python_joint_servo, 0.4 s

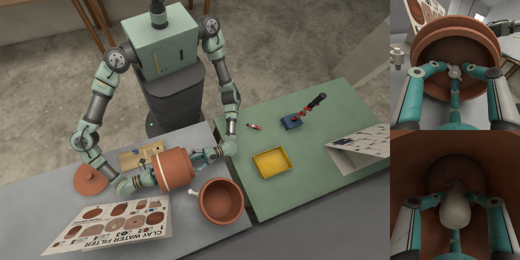R joints 46 53 -78 67 -27 83 90, 487 -220 93, 14 99 0, 84 -12 53, 45, tips 0 -30 146, 26 16 146, -27 16 146. L joints 41 8 -50 58 -72 75 -157, 500 -130 94, -14 -99 0, -62 9 78, 35, tips 0 24 146, 23 -13 146, -22 -13 145. Torso joints 331. Base. Camera 680 -217 1008, -33 21 -92, 48 88 3
right.servo_j([0.802, 0.922, -1.363, 1.172, -0.466, 1.441, 1.572])
right.gripper.move(0.045)
right.move_thumb(0.000, -0.030, 0.146)
right.move_index(0.026, 0.016, 0.146)
right.move_middle(-0.027, 0.016, 0.146)
left.servo_j([0.715, 0.145, -0.873, 1.011, -1.265, 1.301, -2.745])
left.gripper.move(0.035)
left.move_thumb(0.000, 0.024, 0.146)
left.move_index(0.023, -0.013, 0.146)
left.move_middle(-0.022, -0.013, 0.145)
torso.move(0.331)
base.move(0.000, 0.000, 0.000)

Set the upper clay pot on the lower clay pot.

right.servo_j([0.795, 0.919, -1.352, 1.163, -0.476, 1.450, 1.523])
right.gripper.move(0.030)
right.move_thumb(0.000, -0.005, 0.135)
right.move_index(-0.006, -0.003, 0.127)
right.move_middle(0.003, -0.004, 0.128)
left.servo_j([0.715, 0.174, -0.875, 1.018, -1.247, 1.323, -2.663])
left.gripper.move(0.039)
left.move_thumb(0.000, 0.027, 0.147)
left.move_index(0.025, -0.014, 0.148)
left.move_middle(-0.024, -0.014, 0.147)
